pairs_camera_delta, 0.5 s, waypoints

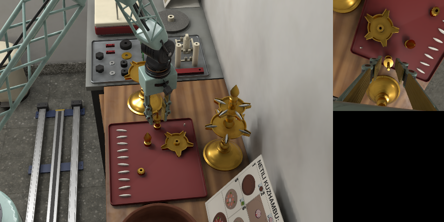R -36 20 1625, -2 68 73, -93 25 -27, 44. Camera 1283, 2 -68 -74

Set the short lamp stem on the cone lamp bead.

position x=+0 y=+3 z=+3 rotation rx=+0.3 ry=+0.2 rz=-0.2
